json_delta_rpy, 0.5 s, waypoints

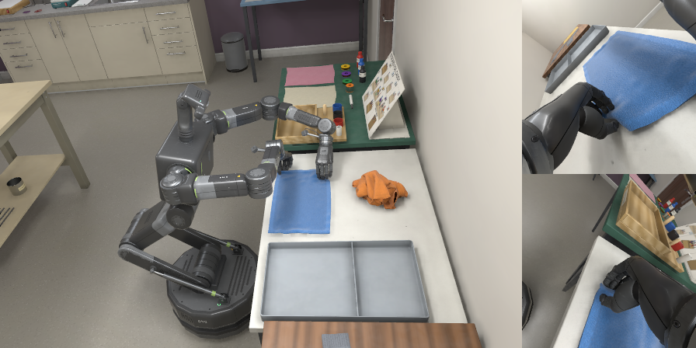R 392 205 16, -1 -4 -100, 9 100 -4, 19, tips 15 29 124, 21 62 126, 4 63 125, -12 63 122, -27 66 109. L 588 169 17, 0 -10 -99, 9 99 -10, 23, tips 15 -27 125, 21 -65 126, 4 -65 125, -12 -65 122, -27 -68 109. Base. Camera 751 -1432 1305, -21 76 -61, 98 17 -13

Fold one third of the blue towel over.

{"right": {"position": {"x": 0.2, "y": -8.5, "z": -2.9}, "rotation": {"roll": 0.0, "pitch": -0.1, "yaw": 0.0}, "grip": 0.00, "thumb": {"thumb_x": 0.0, "thumb_y": 9.4, "thumb_z": 0.0}, "index": {"index_x": 0.1, "index_y": -12.4, "index_z": -0.7}, "middle": {"middle_x": 0.0, "middle_y": -9.7, "middle_z": 0.1}, "ring": {"ring_x": 0.0, "ring_y": -11.5, "ring_z": 0.1}, "little": {"little_x": -0.1, "little_y": -10.0, "little_z": 0.0}}, "left": {"position": {"x": 0.2, "y": -7.9, "z": -3.2}, "rotation": {"roll": 0.0, "pitch": 0.2, "yaw": 0.0}, "grip": 0.03, "thumb": {"thumb_x": 0.0, "thumb_y": -9.7, "thumb_z": -0.9}, "index": {"index_x": 0.1, "index_y": 13.8, "index_z": -0.7}, "middle": {"middle_x": 0.0, "middle_y": 8.5, "middle_z": -0.2}, "ring": {"ring_x": 0.1, "ring_y": 10.0, "ring_z": 0.0}, "little": {"little_x": -0.1, "little_y": 9.9, "little_z": 0.0}}, "base": {"forward": 0.0, "left": -0.1, "turn_left": 0.0}}
